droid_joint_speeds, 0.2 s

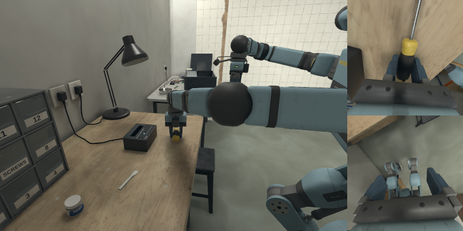R joints 99 34 -84 112 -79 97 -100, 498 -114 230, 0 0 -100, 0 -100 0, 94. L joints 91 14 -107 66 98 -75 -18, 720 82 20, -1 0 -100, -94 -35 1, 33. Torso joints 257. Camera 420 777 433, 38 -84 -39, -92 -40 -2

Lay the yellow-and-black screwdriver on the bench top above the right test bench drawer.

[0.00, -0.01, 0.00, 0.00, 0.00, 0.00, 0.00, 0.00, 0.00, 0.01, 0.00, 0.00, 0.00, 0.00, 0.00, 1.00, 0.000]
